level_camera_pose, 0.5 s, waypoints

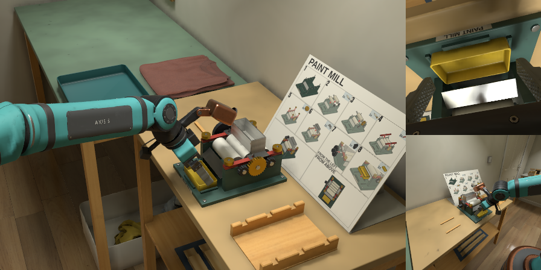R -7 791 1053, 45 87 21, -43 0 90, 110. Camera 844, 0 55 84, 100 -1 0
R498698513545587521457500590110

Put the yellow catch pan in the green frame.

R488667509545587522457500590110
